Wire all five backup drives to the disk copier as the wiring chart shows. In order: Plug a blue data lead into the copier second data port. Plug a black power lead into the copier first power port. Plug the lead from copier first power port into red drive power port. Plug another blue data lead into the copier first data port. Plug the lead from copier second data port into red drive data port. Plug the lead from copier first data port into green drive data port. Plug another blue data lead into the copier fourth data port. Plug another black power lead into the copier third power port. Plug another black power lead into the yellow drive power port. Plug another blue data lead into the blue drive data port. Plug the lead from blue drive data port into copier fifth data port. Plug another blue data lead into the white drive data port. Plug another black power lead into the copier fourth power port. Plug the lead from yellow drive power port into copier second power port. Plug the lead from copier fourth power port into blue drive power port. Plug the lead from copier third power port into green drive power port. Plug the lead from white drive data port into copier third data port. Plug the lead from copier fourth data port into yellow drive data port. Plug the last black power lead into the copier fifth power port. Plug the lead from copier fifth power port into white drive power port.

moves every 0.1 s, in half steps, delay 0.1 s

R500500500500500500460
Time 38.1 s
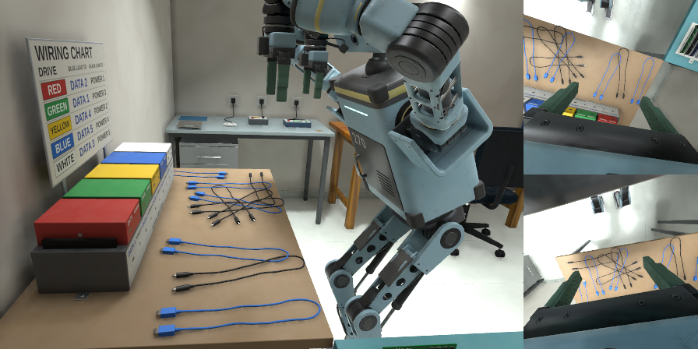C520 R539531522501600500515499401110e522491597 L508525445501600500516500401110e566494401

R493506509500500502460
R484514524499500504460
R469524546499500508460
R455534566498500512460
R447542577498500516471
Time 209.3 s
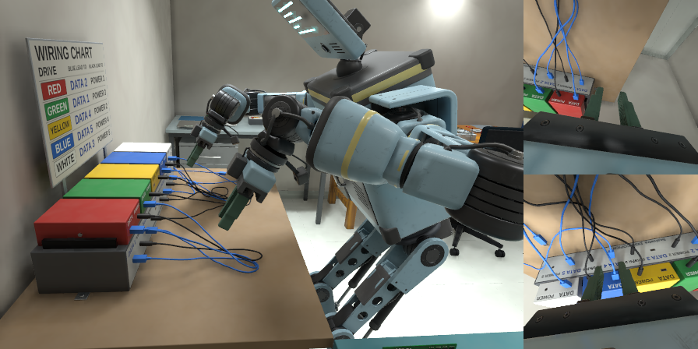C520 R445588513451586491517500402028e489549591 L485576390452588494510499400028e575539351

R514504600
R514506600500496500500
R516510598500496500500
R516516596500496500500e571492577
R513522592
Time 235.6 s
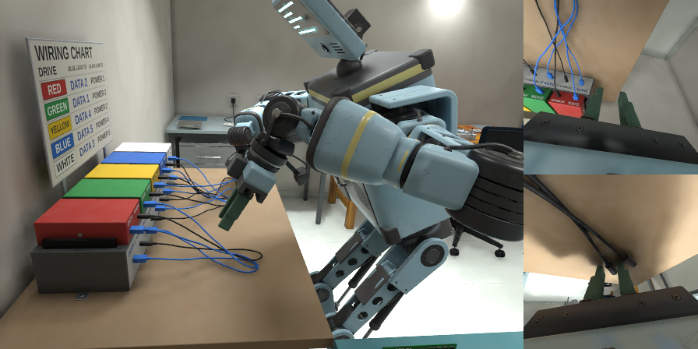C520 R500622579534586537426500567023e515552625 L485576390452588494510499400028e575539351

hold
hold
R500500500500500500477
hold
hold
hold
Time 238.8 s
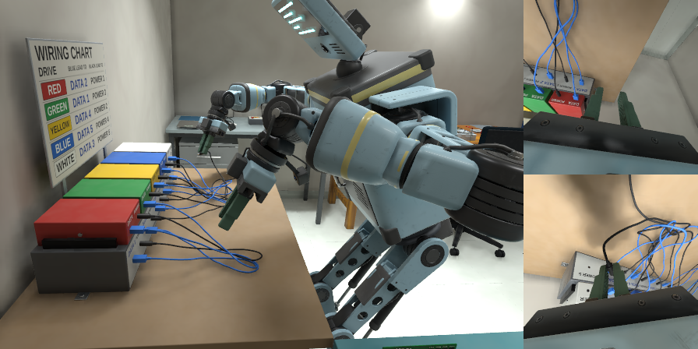C520 R445593559466587464574500433011e523542631 L485576390452588494510499400028e575539351

R455502489498578500500e457492470
R457526490498574500500
R463558490500566500500
R469576493500548500500
R474578495500526500500
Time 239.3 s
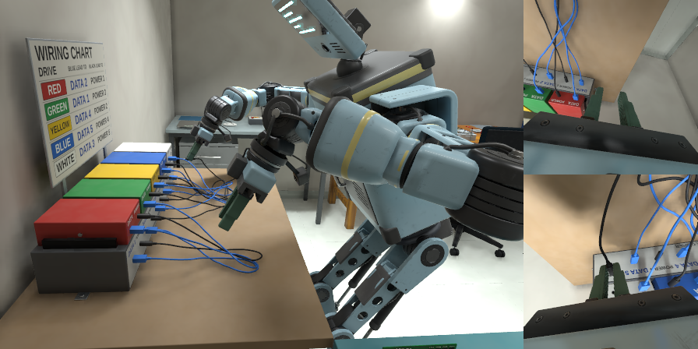C520 R435598557452587489522500402011e511543622 L485576390452588494510499400028e575539351

R474560497500512500500
R470532499e482508480
R476512500
R488502499
R498502500
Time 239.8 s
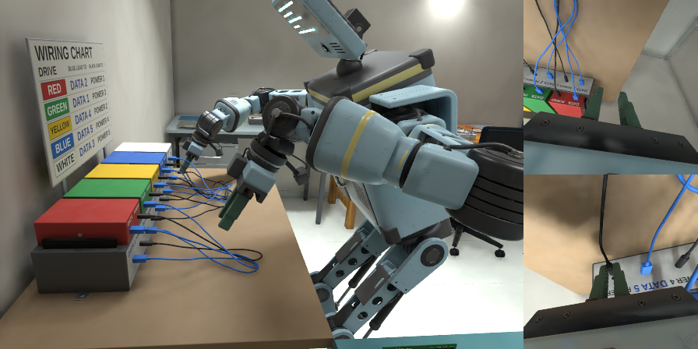C520 R428612556451587496510501400011e505548616 L485576390452588494510499400028e575539351

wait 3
R498498500
R494498501
R490498501
R488498501
R488498501
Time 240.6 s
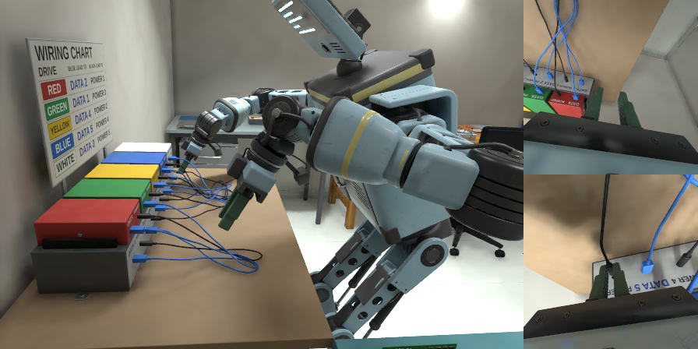C520 R427611556451587496510501400011e505549615 L485576390452588494510499400028e575539351

R488500499
R490500499
R488500499
R486500499
R484500498
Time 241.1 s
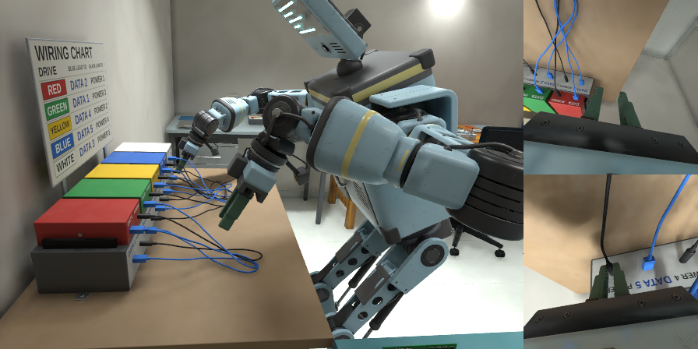C520 R424611556451587496510501400011e503549614 L485576390452588494510499400028e575539351

R482500498
R480500498
R478500498
R478500498
R476500500
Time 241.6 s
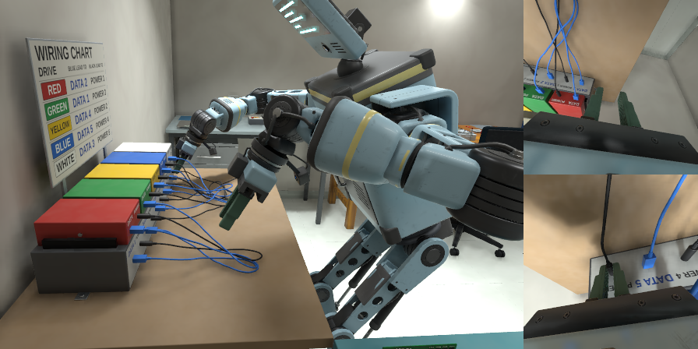C520 R423611556452588496510501400011e502549612 L486576390452588494510499400028e575539351

hold
R496504500500500500500
R494502499500500504500
hold
hold
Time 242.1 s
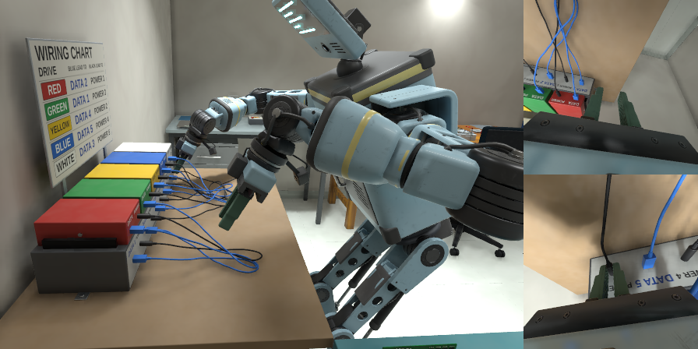C520 R423611556452588496509501400011e502549613 L485576390452588494510499400028e575539351

hold
hold
R498500500498500504500
R502500500
R502500500500500502500
hold
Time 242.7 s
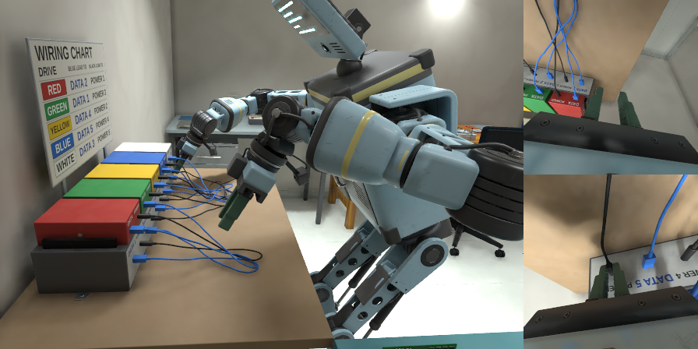C520 R423611556451587495510500400011e503549613 L485576390452588494510499400028e575539351

hold
R502500500500500500512
hold
hold
hold
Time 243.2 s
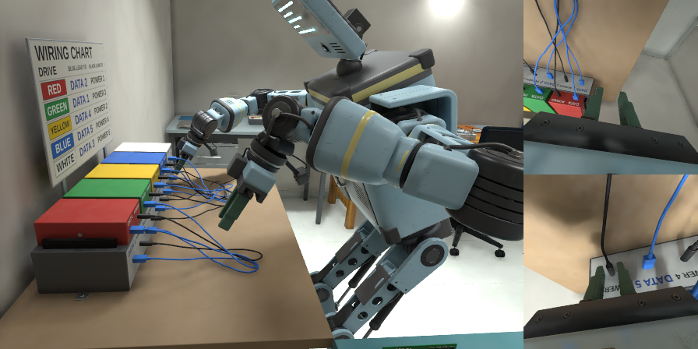C520 R423611556451587496510500400023e503549613 L485576390452588494510499400028e575539351

R506492501
R518476502
R528454503500492500500
R534434505500478500500
R535434508500458500500
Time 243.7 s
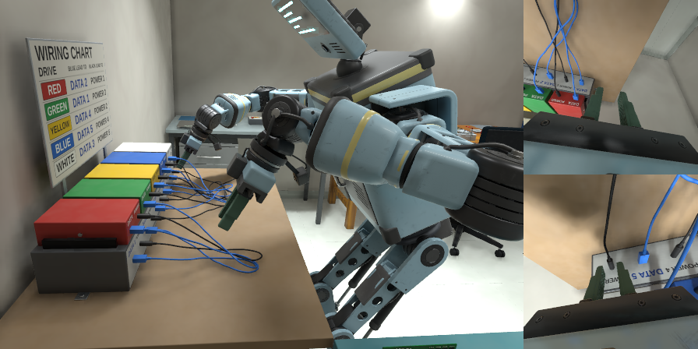C520 R427604556451587493514500401023e505547616 L485576390452588494510499400028e575539351

R537450510500438498500
R537468512500428498500e541482536
R535476512500426500500e539486532
R535480512500424500500
R535490512500422500500
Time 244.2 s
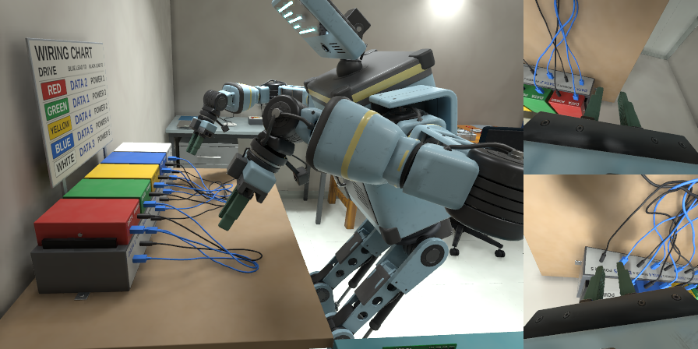C520 R437593559463587467567500426023e516542627 L485576390452588494510499400028e575539351

R537502512500422500500
R537510512500422500500
R537516512500422500500
R537518512500422500500e485506488
R537518512500422500500e480506484
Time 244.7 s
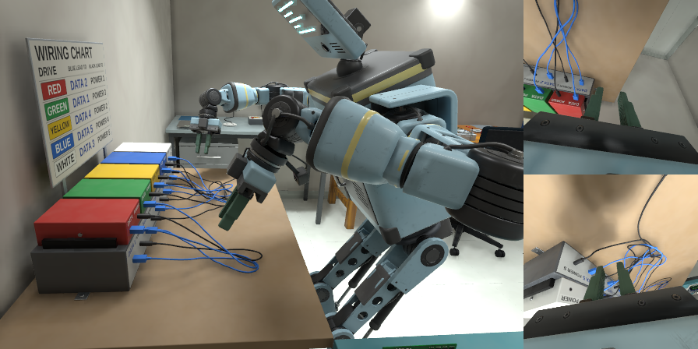C520 R447594562495587451599499489023e518544628 L485576390452588494510499400028e575539351

R537516512500422502500e476506481
R539518514500422500500
R537516516500422500500
R535516516500422500500
R537518514500422500500
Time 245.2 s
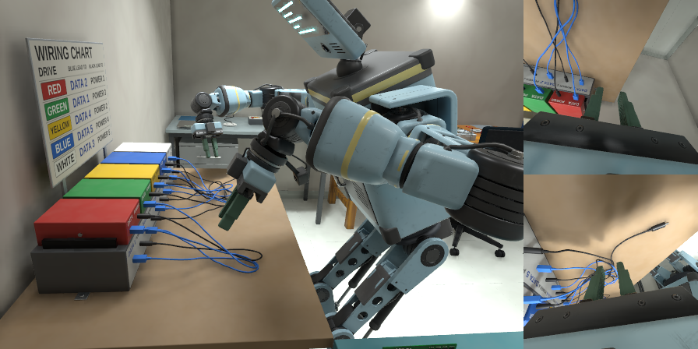C520 R457599566529586459581500558023e512546623 L485576390452588494510499400028e575539351

R537518514500424500500e480500480
R537518516502424502500e482498482
R537516516500422500500e485500484
R537518514500424500500e487504487
R535516514500424500500e489502489
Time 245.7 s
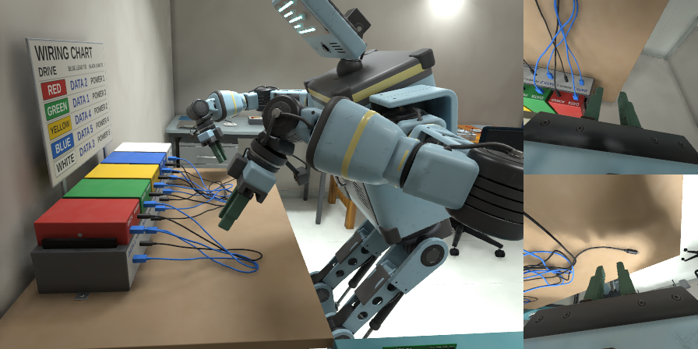C520 R468604570549586489522500598023e506547617 L485576390452588494510499400028e575539351

R537516516500422500500e491502491
R535516516500422500500e498500498
R535518514500424500500e498486500
R535522516500430500500e502486504
R536534520500442500500e511502511
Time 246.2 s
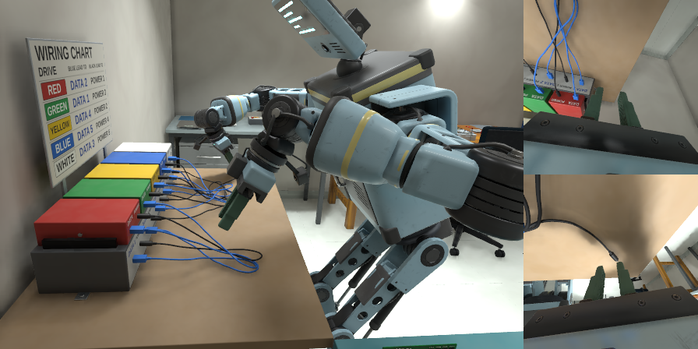C520 R477608574544586524451500587023e505546616 L485576390452588494510499400028e575539351

R532542521500460500500e515512514
R524540517e513512511
R515530512
R506514505500500500500
hold
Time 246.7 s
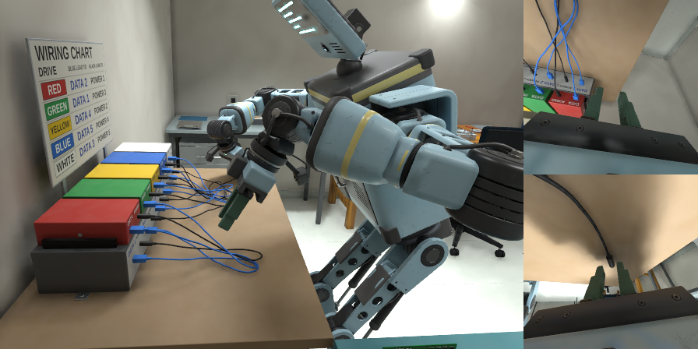C520 R484617578537586534432500573023e508548619 L485576390452588494510499400028e575539351

R500500500
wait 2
R500506502500502500500
R502512502
R502518502500502500500
R502518502
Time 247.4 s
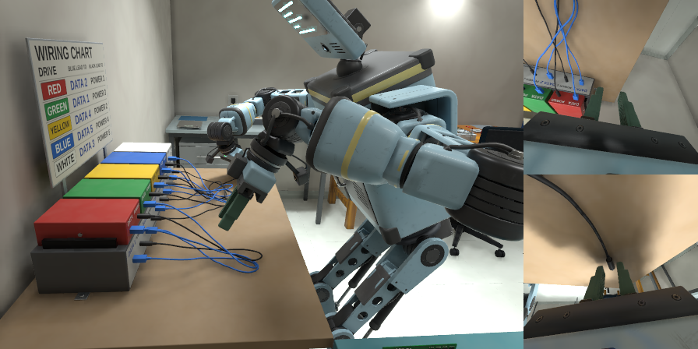C520 R484619579537586534432500574023e508549619 L485576390452588494510499400028e575539351

R502514502
R502510502500500500477
hold
hold
hold
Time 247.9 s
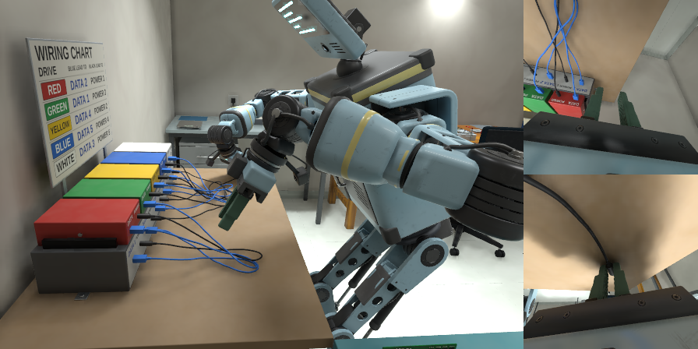C520 R484622579537586534433500574011e509550619 L485576390452588494510499400028e575539351

R500498498
R495484493
R485464486
R474446479500502500500
R468436475500510500500e476464479
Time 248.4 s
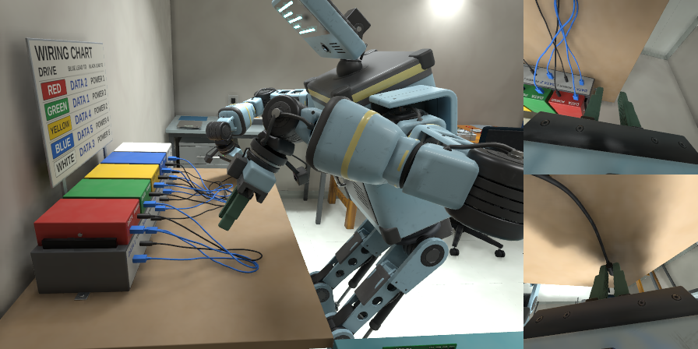C520 R482617577538586534433500574011e508549618 L485576390452588494510499400028e575539351

R466446477500534500500e478462480
R466464480500560500500e489478489
R467478485500574498500e496494496
R467484487500578500500e502498502
R469484487500578500500e505498507
